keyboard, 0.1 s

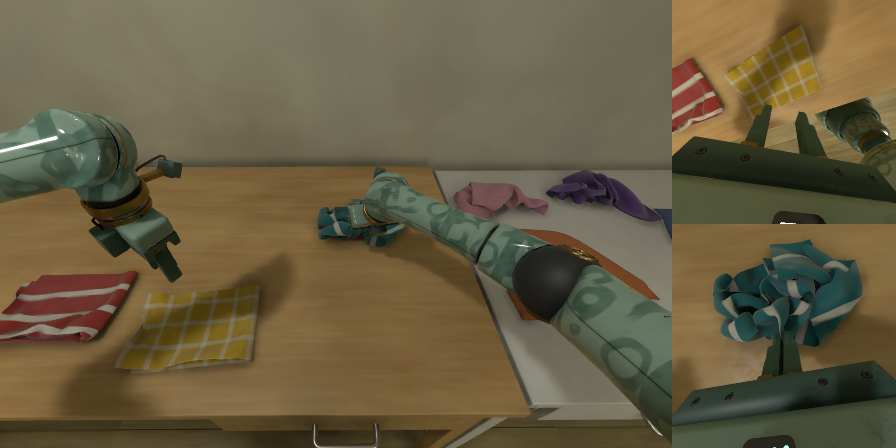R 79 535 527, -9 87 49, 98 0 18, 2. L -272 376 281, 0 100 0, 82 0 -57, 35. Base. Head 0 45. Camera 1408, 0 71 71, 100 0 0

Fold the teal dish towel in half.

R> d2 r16 s6 k1 x2
